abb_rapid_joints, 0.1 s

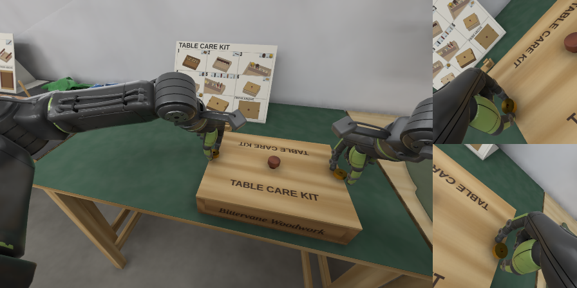R joints 97 56 -79 121 -111 87 -116, 465 -205 89, -1 0 -100, 100 0 -1, 12, tips 1 27 125, 29 64 125, 7 45 69, -10 42 62, -22 41 55. L joints 100 44 -83 119 70 -82 64, 467 110 90, 1 0 -100, -98 21 -1, 11, tips 15 -29 124, 15 -65 125, 7 -45 63, -10 -43 56, -22 -42 51. Torso joints 235. Base. Camera 105 18 416, 76 18 -63, 22 -97 0
T_ROB_R: MoveAbsJ [96.9,56.4,-79.1,121.4,-111.3,86.6,-115.8], vmax, fine, tool0;
T_ROB_R: g_MoveTo 11.8;
T_ROB_R: Set_thumb [0.9,27.5,125.1];
T_ROB_R: Set_index [29.1,63.8,125.2];
T_ROB_R: Set_middle [6.7,44.8,69.5];
T_ROB_R: Set_ring [-9.9,42.2,62.1];
T_ROB_R: Set_little [-22.0,40.8,55.4];
T_ROB_L: MoveAbsJ [100.3,43.7,-83.5,118.7,69.6,-81.6,64.3], vmax, fine, tool0;
T_ROB_L: g_MoveTo 10.9;
T_ROB_L: Set_thumb [14.6,-28.8,123.8];
T_ROB_L: Set_index [15.0,-64.7,125.2];
T_ROB_L: Set_middle [6.6,-44.6,62.8];
T_ROB_L: Set_ring [-9.9,-43.1,55.8];
T_ROB_L: Set_little [-21.8,-42.2,50.6];
Set_torso [234.9];
Set_base [0.0,0.0,0.0];

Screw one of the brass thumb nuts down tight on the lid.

T_ROB_R: g_MoveTo 0.5;
T_ROB_R: Set_thumb [2.8,37.1,124.0];
T_ROB_R: Set_index [28.2,55.3,123.6];
T_ROB_R: Set_middle [6.6,44.8,69.5];
T_ROB_R: Set_ring [-9.9,42.1,61.7];
T_ROB_R: Set_little [-21.8,40.8,55.4];
T_ROB_L: MoveAbsJ [100.2,43.7,-83.5,118.8,69.6,-81.5,64.2], vmax, fine, tool0;
T_ROB_L: g_MoveTo 0.0;
T_ROB_L: Set_thumb [14.7,-39.5,121.1];
T_ROB_L: Set_index [17.2,-53.7,122.3];
T_ROB_L: Set_middle [6.6,-44.7,62.7];
T_ROB_L: Set_ring [-10.0,-43.3,55.6];
T_ROB_L: Set_little [-21.3,-41.9,50.9];
